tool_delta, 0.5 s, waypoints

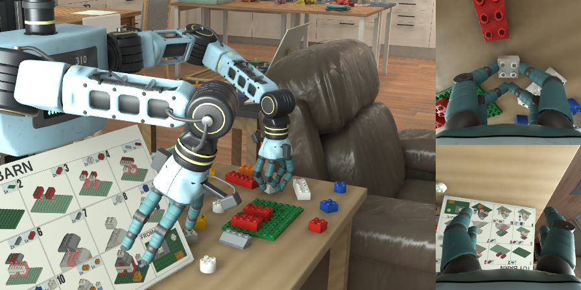R -82 425 899, -35 92 17, -43 0 -90, 112, tips 19 -66 131, 19 66 131, -19 66 131, -19 -66 131. L 152 605 1559, 0 100 0, 81 0 59, 25, tips 19 21 129, 19 -20 130, -19 -4 125, -19 5 125. Base. Camera 626, 0 30 95, 100 -1 0

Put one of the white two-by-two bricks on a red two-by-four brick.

R500500500m500500500r500500500 L452434454500500540485t500474488i500541476m500525484r500476484 B500500500
